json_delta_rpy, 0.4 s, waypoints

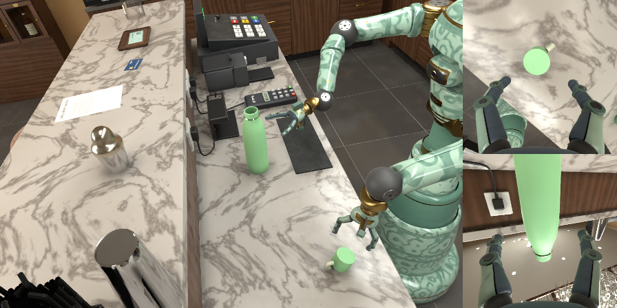R 589 8 142, 95 30 -12, -30 95 0, 83, tips 0 -50 96, 0 49 97. L 499 404 93, 28 5 -96, 76 -62 19, 67, tips 0 39 97, 0 -39 96. Camera 720 793 768, 2 -74 -67, -98 11 -15

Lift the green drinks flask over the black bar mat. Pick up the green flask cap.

{"right": {"position": {"x": 59.6, "y": 21.7, "z": -13.8}, "rotation": {"roll": 0.1, "pitch": 0.0, "yaw": 0.0}}, "left": {"position": {"x": 11.2, "y": 10.4, "z": -39.5}, "rotation": {"roll": -0.4, "pitch": -0.7, "yaw": -8.9}, "thumb": {"thumb_x": 0.0, "thumb_y": -0.2, "thumb_z": 0.2}, "index": {"index_x": 0.0, "index_y": 0.2, "index_z": 0.9}}}
